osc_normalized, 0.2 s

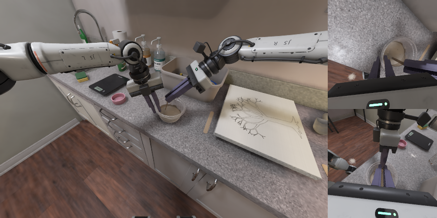R 510 -22 121, -2 71 -70, 100 3 1, 8. L 510 33 53, 3 -26 -97, 12 -96 26, 14. Base. Head 0 45. Camera 151 0 413, 71 0 -71, 0 -100 0

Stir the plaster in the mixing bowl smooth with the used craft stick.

[-0.024, 0.004, -0.003, 0.000, 0.000, 0.000, 1.00, 0.000, 0.000, 0.000, 0.000, 0.000, 0.000, 1.00, 0.000, 0.000, 0.000, 0.000, 0.000]
